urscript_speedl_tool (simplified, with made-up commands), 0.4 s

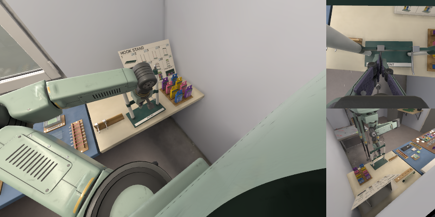R -124 442 395, -25 92 31, 79 1 61, 3. Base. Camera 591, 0 77 63, 100 0 0

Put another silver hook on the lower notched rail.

speedl(in_tool([-0.001, 0.000, 0.002, 0.00, 0.00, 0.00]), a=5)
rq_move(255)
set_base([0.000, 0.000, 0.000])
